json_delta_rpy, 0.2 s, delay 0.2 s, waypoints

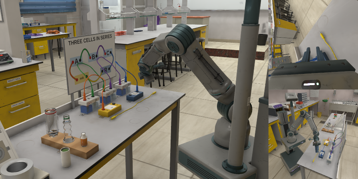R 636 52 101, 60 -45 -65, -73 2 -69, 21. Base. Camera -609 926 530, 81 -51 -30, -54 -84 -2

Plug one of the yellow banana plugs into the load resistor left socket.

{"arm": {"position": {"x": -3.8, "y": -15.3, "z": -20.0}, "rotation": {"roll": -22.6, "pitch": 21.9, "yaw": 5.6}}, "base": {"forward": -0.1, "left": 0.0, "turn_left": 0.0}}
